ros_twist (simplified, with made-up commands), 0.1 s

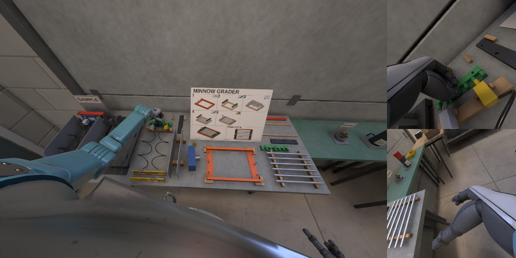R 212 -399 923, 84 22 -49, 0 -91 -42, 96, tips 15 -12 123, 21 106 124, 4 106 125. L 549 405 880, 3 1 -100, -96 -27 -3, 7, tips 16 -37 124, 24 -58 125, 7 -58 125. Base. Head 18 52. Camera 98 24 1511, 58 19 -79, 32 -95 0

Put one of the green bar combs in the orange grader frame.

right_twist: {linear: {x: 0.000, y: 0.000, z: 0.000}, angular: {x: 0.00, y: 0.00, z: 0.00}}
right_gripper: {position: 0.096}
right_thumb: {thumb_x: 0.000, thumb_y: 0.000, thumb_z: 0.000}
right_index: {index_x: 0.000, index_y: 0.000, index_z: 0.000}
right_middle: {middle_x: 0.000, middle_y: 0.000, middle_z: 0.000}
left_twist: {linear: {x: 0.024, y: 0.011, z: 0.001}, angular: {x: 0.00, y: 0.00, z: 0.00}}
left_gripper: {position: 0.005}
left_thumb: {thumb_x: -0.011, thumb_y: 0.069, thumb_z: 0.033}
left_index: {index_x: 0.005, index_y: -0.032, index_z: 0.017}
left_middle: {middle_x: 0.004, middle_y: -0.028, middle_z: 0.018}
cmd_vel: {linear: {x: 0.000, y: 0.000}, angular: {z: 0.00}}
head: {pan: 0.00, tilt: 0.00}
